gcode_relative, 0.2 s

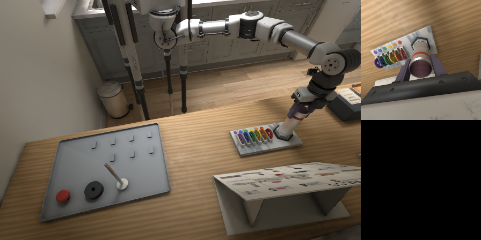R 804 284 1032, 0 0 -100, 40 92 0, 48. Base. Camera 979 -298 1533, -56 27 -78, 45 89 -1

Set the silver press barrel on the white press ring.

G91 G1 X0.0 Y0.0 Z0.0 A0.2 B-0.2 C-7.0 S42.7
